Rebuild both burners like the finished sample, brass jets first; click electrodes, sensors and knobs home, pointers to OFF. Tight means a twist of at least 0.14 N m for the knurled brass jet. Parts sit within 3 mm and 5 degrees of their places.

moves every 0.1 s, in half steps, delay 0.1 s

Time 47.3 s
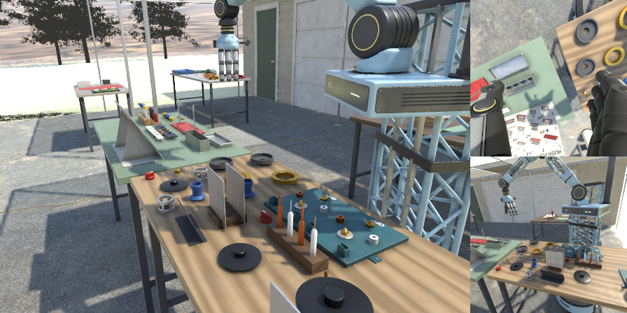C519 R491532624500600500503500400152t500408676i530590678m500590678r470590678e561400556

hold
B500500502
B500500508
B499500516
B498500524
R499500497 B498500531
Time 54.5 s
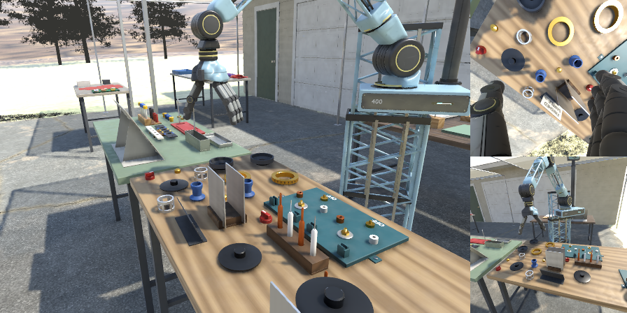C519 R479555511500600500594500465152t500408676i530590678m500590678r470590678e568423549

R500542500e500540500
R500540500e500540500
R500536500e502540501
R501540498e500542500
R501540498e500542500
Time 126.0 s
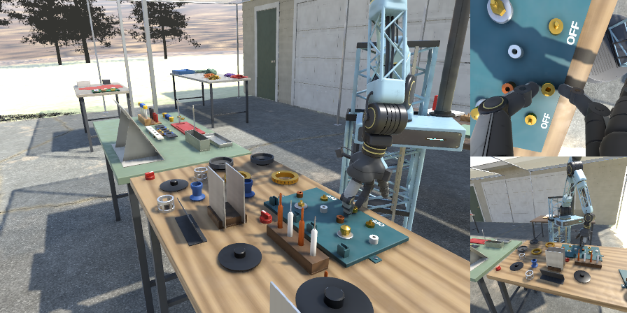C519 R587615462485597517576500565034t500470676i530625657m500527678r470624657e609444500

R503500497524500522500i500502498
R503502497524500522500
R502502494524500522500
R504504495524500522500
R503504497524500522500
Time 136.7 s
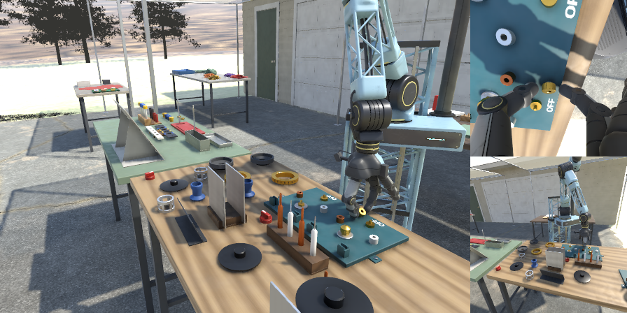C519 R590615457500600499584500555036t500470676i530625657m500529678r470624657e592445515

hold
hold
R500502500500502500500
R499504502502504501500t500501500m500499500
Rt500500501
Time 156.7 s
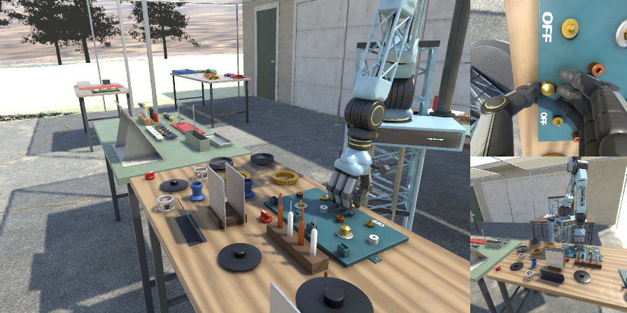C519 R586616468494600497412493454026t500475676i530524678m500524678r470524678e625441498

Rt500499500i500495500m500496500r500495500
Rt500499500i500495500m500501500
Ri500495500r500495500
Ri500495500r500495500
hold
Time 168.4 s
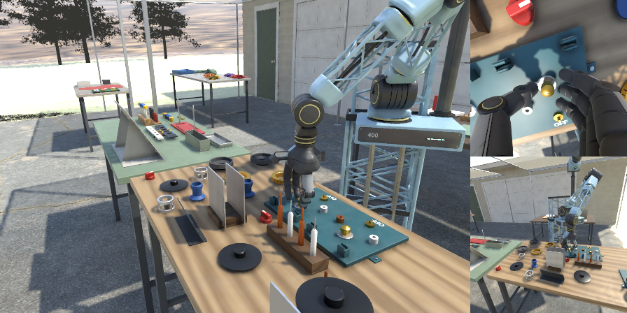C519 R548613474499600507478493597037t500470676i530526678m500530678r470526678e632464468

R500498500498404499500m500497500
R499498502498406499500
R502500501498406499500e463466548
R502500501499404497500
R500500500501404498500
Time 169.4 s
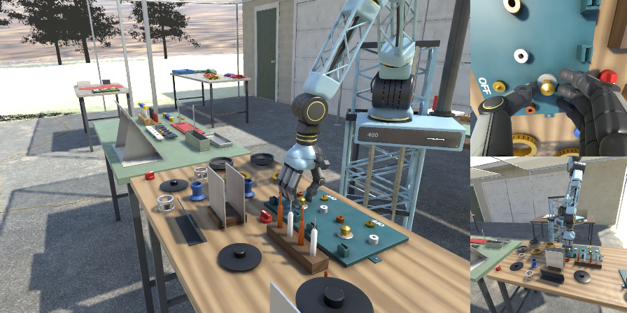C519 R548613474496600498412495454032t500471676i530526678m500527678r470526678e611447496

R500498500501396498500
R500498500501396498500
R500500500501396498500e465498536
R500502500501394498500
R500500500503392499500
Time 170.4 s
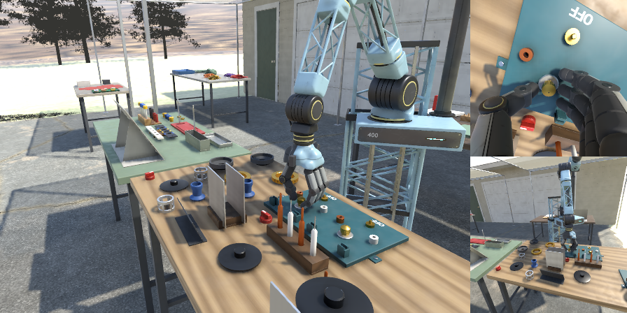C519 R549613474501600499581499442032t500471676i530526678m500527678r470526678e591445517

R500500500500392500500
R499500502500390500500e473506532
R500500500499400502500t500502500i500497500m500497500r500497500
R503500499499422502500t500505500i500495500m500495500r500495500
R502500501500448500500i500495500m500495500
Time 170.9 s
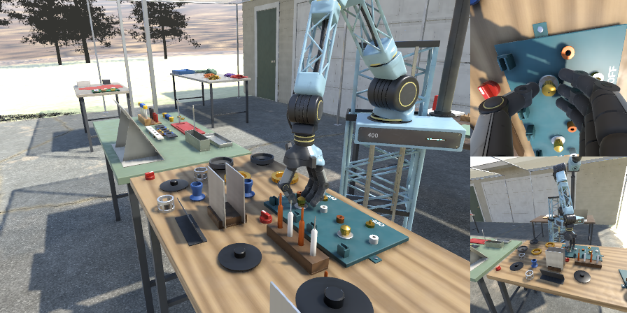C519 R549613473500600500594500535030t500472676i530525678m500525678r470525678e584447525

R500500500498474499500t500504500i500496500m500495500r500495500
Rt500500501i500499500m500499500r500499500
Rt500504499i500498499m500498499r500498499
Rt500508497i500496498m500496498r500497498
R500500500500510500500t500511496i500495498m500494498r500495498
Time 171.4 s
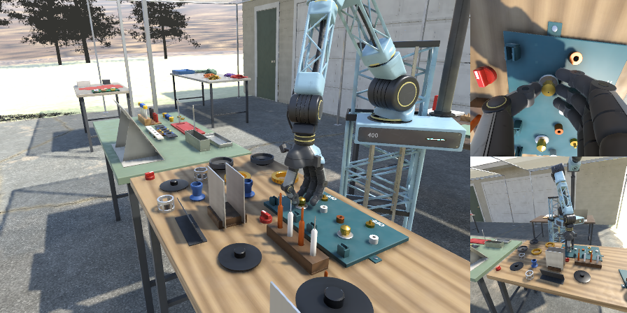C519 R549613473500600500586501551022t500476676i530520678m500522678r470520678e581447528

R500500500500530500500
R502500501500556500500i500497500m500493498
R502500501500586500500t500509497m500492498r500498500
R502500501500604500500
R502500501502612501500i500499500
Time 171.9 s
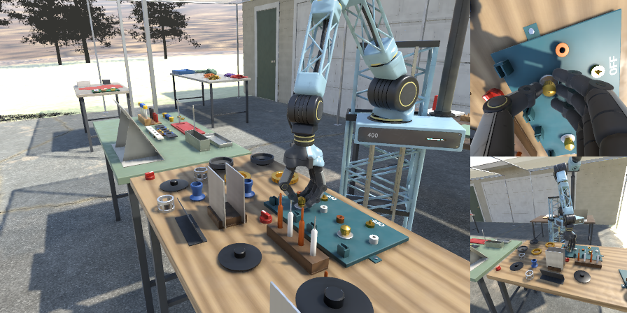C519 R549613473500600499600500503020t500478675i530515676m500522678r470515676e584446524

R502500501502612501500i500499500m500491498r500499500
R502500501500612500500t500509497
R502500501500612500500i500499500
R501500498500612500500r500499500e538500455
R501500498500610500500m500490497
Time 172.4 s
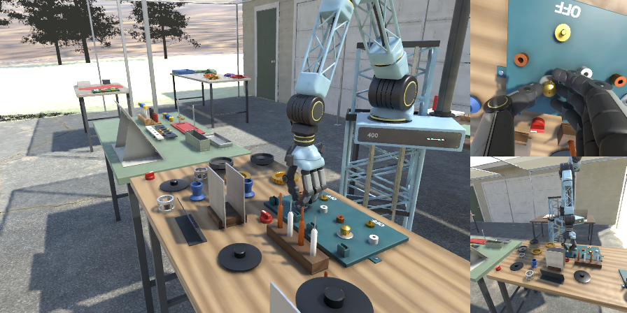C519 R549613474500600500552500415020t500479675i530514676m500522678r470514676e593445514

R501500498502610501500
R500500500502610501500m500491497
R500500500502610501500t500508498
R498500499500610500500t500507498r500501501
R498502499500610500500
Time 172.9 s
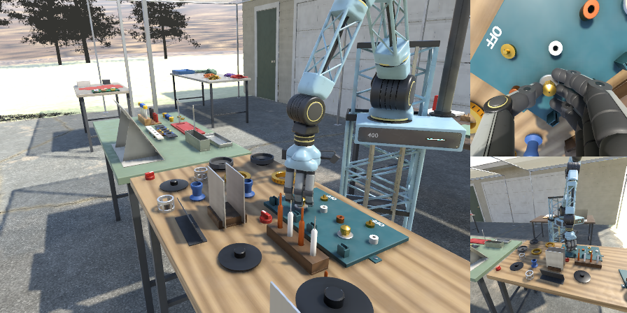C519 R549613474500600500443500418020t500478675i530513676m500522678r470514676e604446501

R498502499501610503500t500506498i500501500m500493498
R497500501501608503500t500505498m500494498r500501500
R499500502500606500500t500504499i500502501m500495499r500502500e537514454
R499502502500606500500m500494499
R497502501502604501500t500506498m500493498r500501500
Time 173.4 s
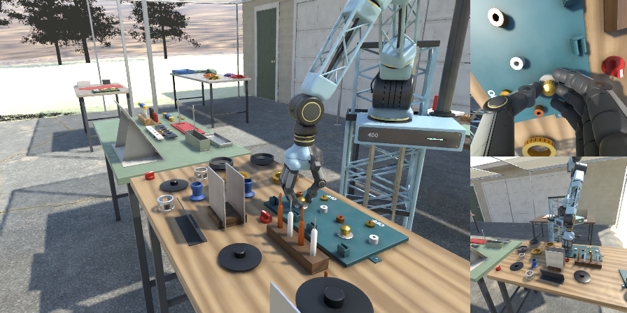C519 R549613474500600499400500495021t500477676i530515677m500521678r470516677e611449492

R498502499502602501500t500507498r500499500
R500500500500600500500t500506498r500499500
R499500502499598502500t500505498m500496499
R497500501500598500500t500504499r500501500
R497500501502596501500i500501500
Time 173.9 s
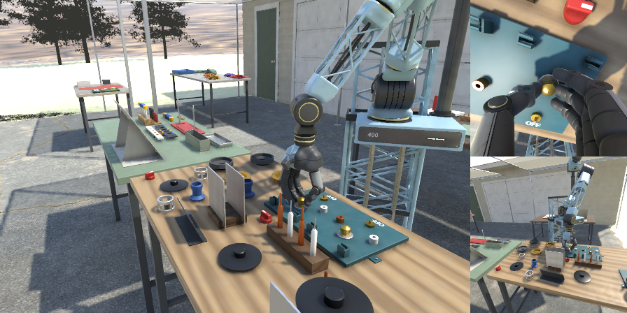C519 R549613474500600499439500579019t500477676i530515677m500520678r470515677e621454481

R499502502502596501500
R499500502500596500500t500504499m500497499e537532458
R499500502500594500500
R499502502500592500500
R501502503500592500500
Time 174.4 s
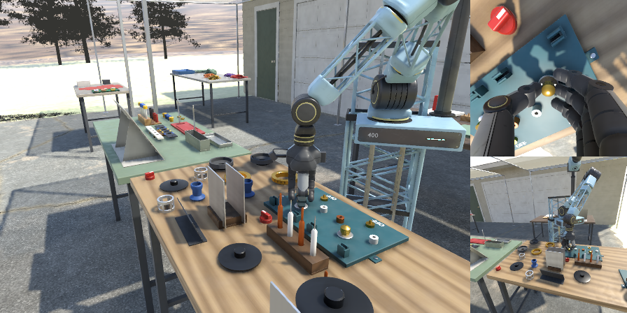C519 R549614473500600500524500597020t500477676i530516677m500520678r470516677e630462470

R501500503502592501500
R502500501502590501500
R502502501500588500500e528538466
R501500503500586500500t500503499m500497499
R499500502500574500500t500501500m500499500
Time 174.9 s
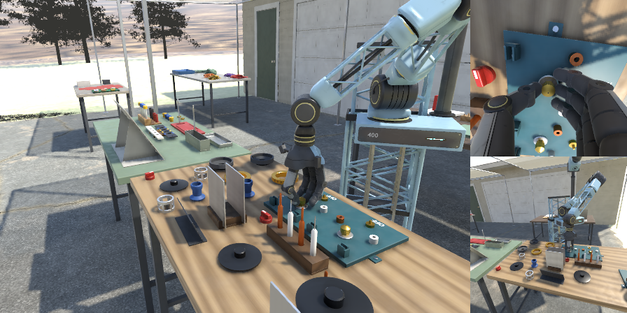C519 R549614474500600500589500546020t500477676i530516677m500520678r470516677e638471461

R500500500500554500500t500499500m500501500
R500500500500510500500i500501500r500501500
R500502500500466500500t500499500i500502500m500501500r500502500
R499500502500434500500t500499500m500501500e485478518
R499500502500418500500t500497500i500504500m500503500r500504500
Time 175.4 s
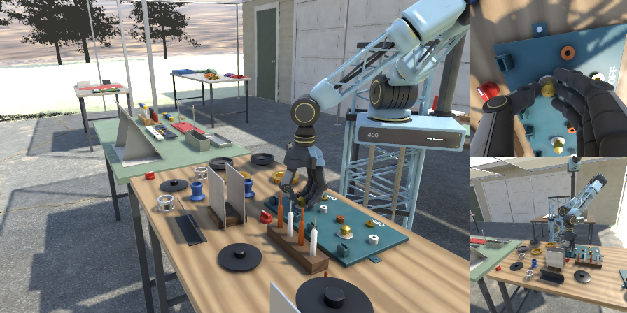C519 R549614474500600500594500534023t500475676i530517677m500521678r470518677e639474458

R502500501500412500500t500495500i500508501m500505500r500507501
R500498500500410500500r500507501
R500498500500408500500
R500500500500408500500t500500499i500503500r500503500e473470531
R500500500500408500500r500502500
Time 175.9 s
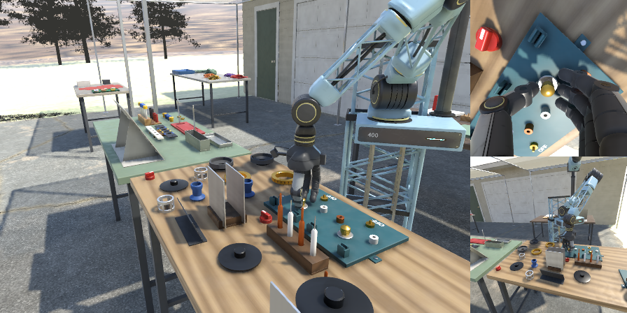C519 R549614474500600500537500593032t500471677i530525678m500526678r470525678e633465467

R500500500500408500500
R499498502501406498500
R500498500501404498500
R498500499500404500500
R500500500500402500500
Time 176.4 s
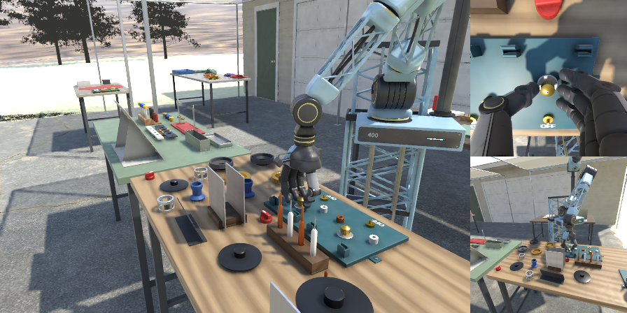C519 R549614474500600500450500587031t500472676i530526678m500526678r470526678e624457477

R500498500500400500500e469478537
R500498500498400499500
R500500500499400497500
R499500502501398498500
R501500498500396500500
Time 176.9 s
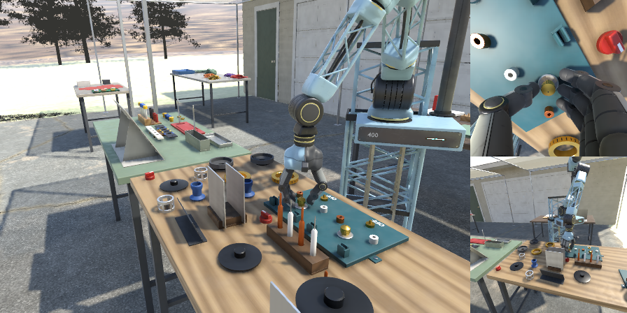C519 R549614474500600500401500510031t500472676i530526678m500526678r470526678e615451488

R503500499500396500500
R500498500500394500500
R500498500501392498500e469490537
R500500500501392498500
R500500500498392499500
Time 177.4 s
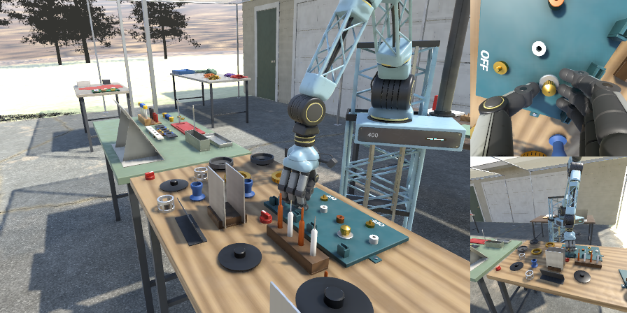C519 R549614474500600500439500421031t500472676i530526678m500526678r470526678e606447498

R500500500498390499500
R500500500500390500500
R500500500500392500500
R500498500501392498500e470498534
R499498502501390498500
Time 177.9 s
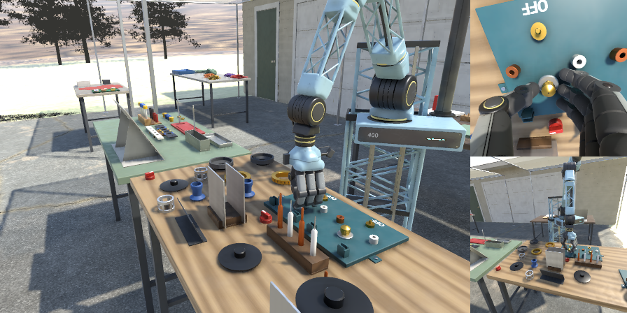C519 R549614473499600500537500407031t500472676i530526678m500526678r470526678e597445509

R500500500500390500500
R500500500500392500500
R500500500500392500500
R500500500500390500500
R502500501501392498500i500499500m500498500
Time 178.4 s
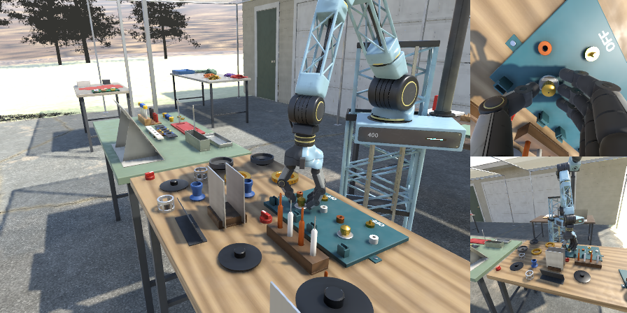C519 R549613473499600500599501485031t500472676i530526678m500526678r470526678e588446519

R500500500501410498500t500504500i500495500m500495500r500496500
R500500500498434499500m500494500e481504523
R500500500498462499500t500504500i500495500m500495500r500496500
Rt500504500i500496500r500496500
Rt500502500i500499500m500498499r500499500
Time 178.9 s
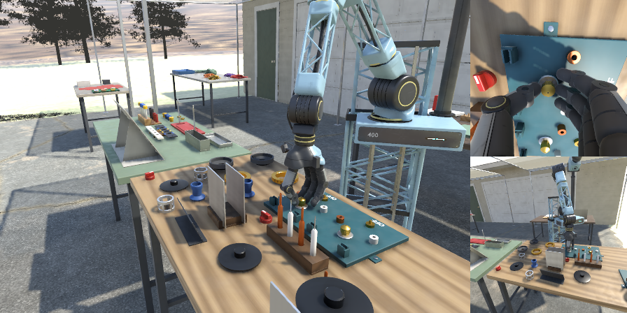C519 R549613474500600500588500547022t500475676i530521678m500521678r470523678e582447527

Rt500506498i500498499m500496498r500498499
Rt500509496i500496498m500494497r500496498
R500500500500518500500t500510496m500494498
R502500501500542500500t500510497i500496499m500493498r500496499
R502498501500572500500
R502498501500596500500m500492498
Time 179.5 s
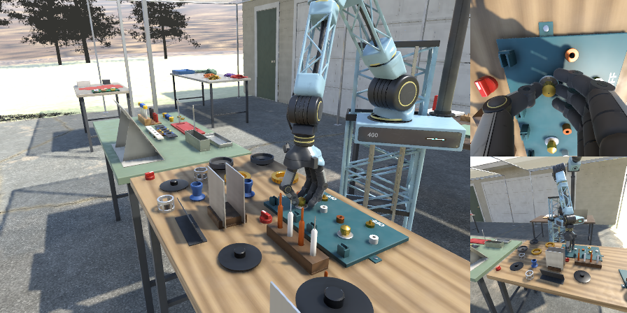C519 R549614474500600500595500533019t500478675i530516676m500521678r470518676e583447525

R502500501500606500500i500499500
R502500501502608501500i500499500m500491498
R502500501502610501500r500499500
R503500499500612500500i500499500m500490497
R501500498499610502500t500509497
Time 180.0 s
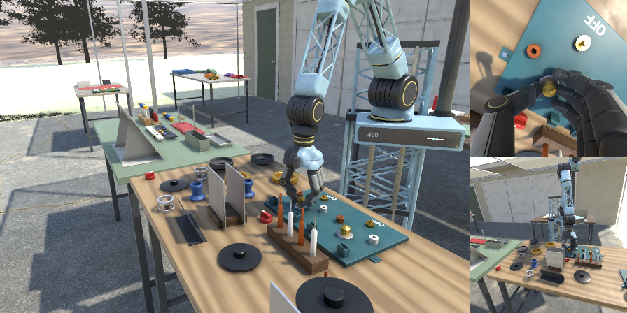C519 R549614474500600500581500441019t500479675i530514676m500521678r470516676e591446516

R500500500501608503500e540500455
R500500500502608501500
R500500500500608500500
R500500500500610500500
R500500500502610501500
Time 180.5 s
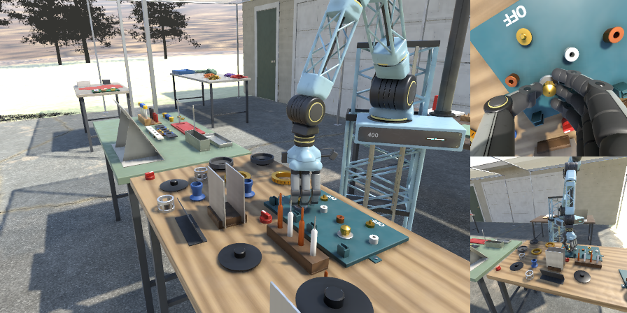C519 R549614474500600500490500400018t500479675i530514676m500521678r470515676e599446506

R498500499502608501500e541510453
R498500499500608500500t500508497
R498500499499606502500
R497500501502604501500t500507498r500500501
R497500501502604501500t500508497
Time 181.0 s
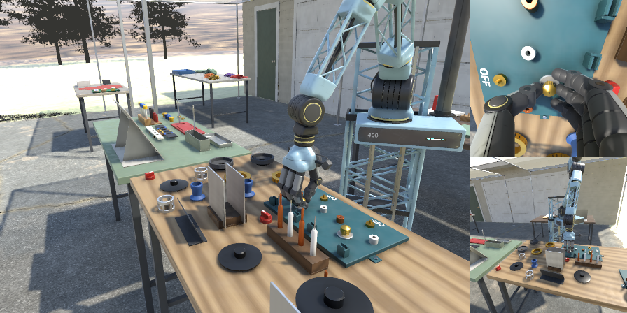C519 R549614473500600499410500457018t500479675i530514676m500521678r470515676e609448495

R497500501500604500500
R499500502500602500500
R499500502500600500500t500507498i500501501m500492498r500501500e538522455
R499500502502600501500t500506498m500493498
R499500504502598501500
